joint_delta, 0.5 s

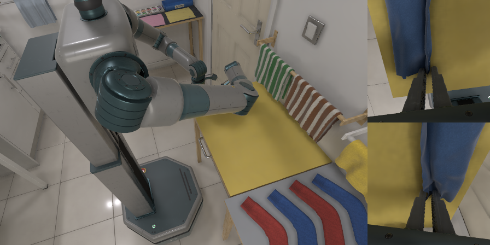R joints 59 -10 -97 56 39 -57 -94, 670 197 778, 44 15 -89, 1 99 17, 12. L joints 33 43 -73 121 43 -89 71, 391 201 775, 0 0 -100, -2 -100 0, 12. Torso joints 826. Base. Camera 132 -585 1641, 12 63 -77, 95 -30 -9

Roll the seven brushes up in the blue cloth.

R518529496561505476520500 L506502505531509474518505 B500500500
